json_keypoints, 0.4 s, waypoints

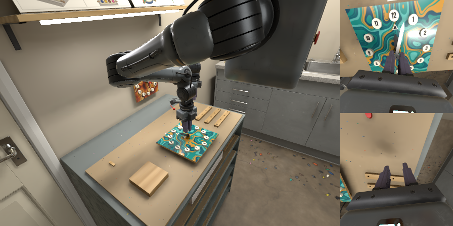R 453 -341 104, 0 0 -100, 30 -95 0, 36. L 295 0 105, 0 0 -100, -28 -96 0, 15. Base. Camera -86 584 633, 55 -66 -52, -79 -61 -7
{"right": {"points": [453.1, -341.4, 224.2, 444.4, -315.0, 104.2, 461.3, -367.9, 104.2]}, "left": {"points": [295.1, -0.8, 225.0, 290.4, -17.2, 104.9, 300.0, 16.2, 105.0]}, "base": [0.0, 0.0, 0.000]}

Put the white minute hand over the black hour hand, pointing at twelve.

{"right": {"points": [453.5, -341.1, 224.1, 444.8, -314.6, 104.1, 461.7, -367.6, 104.1]}, "left": {"points": [291.7, -3.0, 218.4, 288.9, -12.6, 98.4, 294.5, 6.9, 98.4]}, "base": [-0.1, 0.4, 0.000]}
